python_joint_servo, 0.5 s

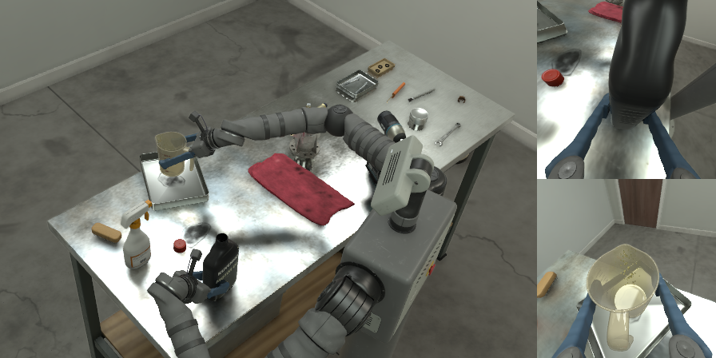R joints 87 27 -92 75 -142 47 36, 819 -90 123, 78 26 -57, 32 -95 0, 95. L joints 22 50 -15 112 -111 105 -90, 435 200 54, -5 -76 -64, -100 6 0, 53. Camera -200 1141 1599, 33 -63 -70, -84 -53 8
right.servo_j([1.511, 0.472, -1.612, 1.302, -2.475, 0.823, 0.623])
right.gripper.move(0.095)
left.servo_j([0.384, 0.876, -0.269, 1.950, -1.937, 1.837, -1.574])
left.gripper.move(0.053)

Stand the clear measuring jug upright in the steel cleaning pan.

right.servo_j([1.441, 0.464, -1.605, 1.280, -2.537, 0.779, 0.666])
right.gripper.move(0.085)
left.servo_j([0.383, 0.876, -0.266, 1.950, -1.934, 1.837, -1.574])
left.gripper.move(0.044)
